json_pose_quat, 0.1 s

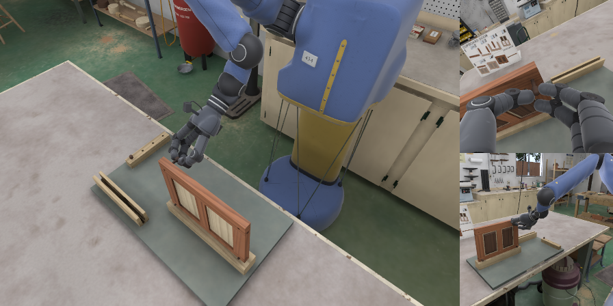R 814 -92 243, 83 -8 -55, -33 -86 -38, 2, tips 0 -14 159, 15 12 161, -15 7 159. Base. Camera 1107 356 890, -48 -42 -77, -63 77 -3
{"arm": {"position": [0.814, -0.092, 0.243], "rotation": [0.090, -0.846, 0.245, -0.465], "gripper": 0.002, "thumb": [0.000, -0.014, 0.159], "index": [0.015, 0.012, 0.161], "middle": [-0.015, 0.007, 0.159]}, "base": [0.000, 0.000, 0.000]}

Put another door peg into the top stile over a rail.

{"arm": {"position": [0.816, -0.092, 0.242], "gripper": 0.000, "thumb": [0.000, -0.012, 0.158], "index": [0.015, 0.007, 0.158]}}
